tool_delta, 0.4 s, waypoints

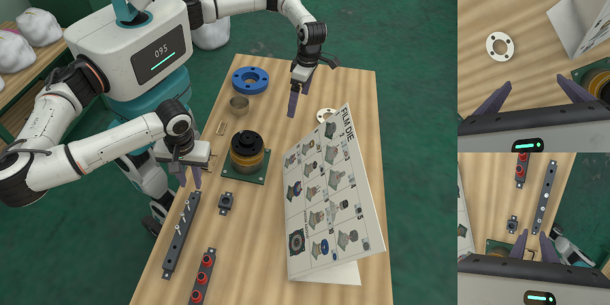R -124 680 423, 1 100 0, -99 1 16, 32. L 228 696 761, 0 100 0, -50 0 -87, 124. Base. Camera 824, -2 79 61, 100 3 0

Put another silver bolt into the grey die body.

R533517538500501511500 L500500500500500500500 B500500500
